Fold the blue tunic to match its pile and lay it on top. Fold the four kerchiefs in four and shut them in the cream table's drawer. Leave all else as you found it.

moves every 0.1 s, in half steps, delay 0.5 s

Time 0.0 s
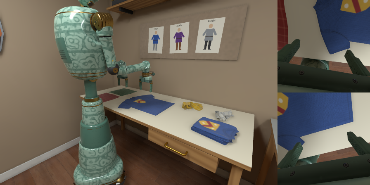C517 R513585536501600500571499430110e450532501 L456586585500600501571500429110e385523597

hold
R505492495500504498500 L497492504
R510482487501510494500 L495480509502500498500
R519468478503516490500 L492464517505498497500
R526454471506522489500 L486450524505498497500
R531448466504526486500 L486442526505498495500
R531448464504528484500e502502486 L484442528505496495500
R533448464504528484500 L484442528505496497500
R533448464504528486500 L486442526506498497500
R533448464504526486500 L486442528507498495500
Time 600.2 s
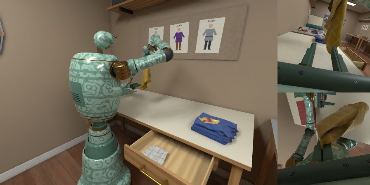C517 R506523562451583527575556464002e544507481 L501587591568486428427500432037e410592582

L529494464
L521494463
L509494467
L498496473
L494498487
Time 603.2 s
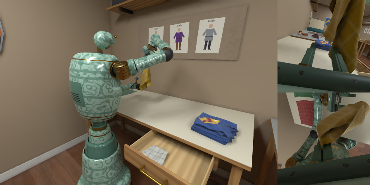C517 R506523562451583527575556464002e544507481 L517582573569483430429500429037e419593571

hold
hold
hold
hold
hold
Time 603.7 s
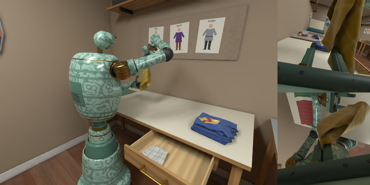C517 R506523562451583527575556464002e544507481 L517578572569483430429500430037e419593571

L500500500500500500492
hold
L500498500
L500498500500500500492
hold
L500498500500500500491
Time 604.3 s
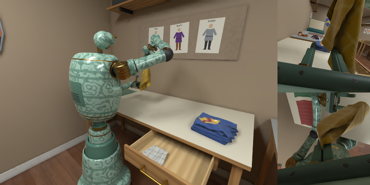C517 R506523562451583527575556464002e544506481 L517578573569483430429500430034e419593571

hold
L502500502500500500489
hold
hold
L500498500
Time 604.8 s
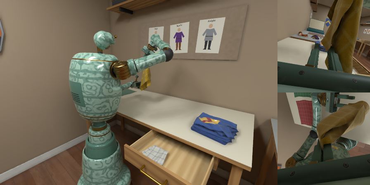C517 R506523562451583527575556464002e544506481 L517578573569483430429500430012e419593571

hold
hold
hold
hold
hold
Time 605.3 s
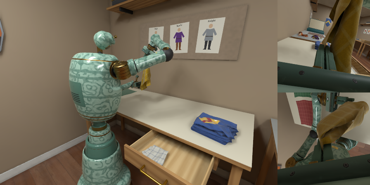C517 R506523562451583527575556464002e544507481 L518578573569483430429500430002e419592572

hold
R501500496501496496500 L494498503506500503500
R501502494501492492500 L487496506509498505500
R499502492502488488500e499502508 L479496509515496510500
R499504490502484486500 L474498513520494515500
R501504490502482484500 L472496514522494517500
R501504490503480482500 L472494514520496515500
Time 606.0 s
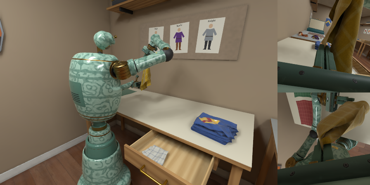C517 R506523562452583527576555465002e544506481 L517578574570485430429500430002e419592572

R501504490502480484500 L470496512520496515500e475498523
R503504490502482484500e494480497 L470496514522496515500e476496525
R503504490502482484500e491472493 L472494514522494517500
R504506488502482484500e493478491 L469492516522494517500
R506508489502482484500e495484491 L468490516522496515500
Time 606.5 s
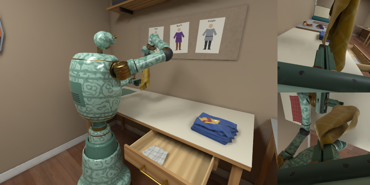C517 R506524560458588523585546477002e543506482 L512577577574504432432503426002e412594577

R508512489503482482500e495484489 L468488514520496515500
R508514489503482482500e496484487 L468486514520494517500
R508514489502482484500e497490492 L466486515522494517500
R508512489502482484500e497490490 L465486517522496515500
R510512489502482484500e496486487 L466486515522496515500
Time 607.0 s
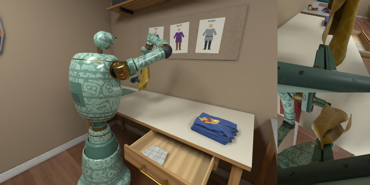C517 R508526557470594518595532495002e542500481 L503575581574531441436509424002e404592587

R510512489502482484500 L466484515520494517500
R508514489502482484500 L466484513520494517500
R505518491502482484500 L468482512522496515500
R505520495502482484500 L471480508522496515500
R505522497502482484500e499496496 L473478506520494517500
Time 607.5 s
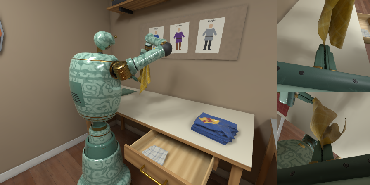C517 R510530554482597516598517513002e541497478 L493572586571553454438515423002e397585597

R503522496502480484500e499496496 L471478508522494517500
R503522496504480484500e503504496 L471478508522496517500
R503522496504482484500e501500496 L471478506520496517500
R503522496502482484500e499494496 L471476506520494517500
R502520498502482484500 L471476506522494517500
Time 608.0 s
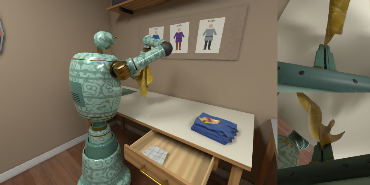C517 R512535552492598516596503528002e541498477 L486568589564570468440520423002e394576606

R500520500502482484500 L475478505522496517500
R498520500502482484500 L477482503520496515500
R496518501504482484500e497498504 L479482503520494515500
R494516503504482484500e494490503 L479482503522494517500
R494516503502482484500 L480482501522494517500
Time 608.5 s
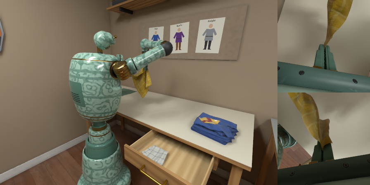C517 R513541552504598518589488545002e541497476 L478561591553584487441526424002e393561615

R494518503502482484500 L480482499522494517500
R495518503502482484500 L480480501522494517500
R496518501502482484500 L480480501520496515500
R494514501502486486500 L484484500516496512500
R496508501503490490500 L488490500513496510500
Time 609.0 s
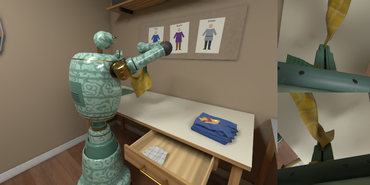C517 R512547553516596523575473560002e541497478 L471556592538592510440533427002e396540620

R498504500503494496500 L494494501
R498500500500498500500
R498500500
hold
hold
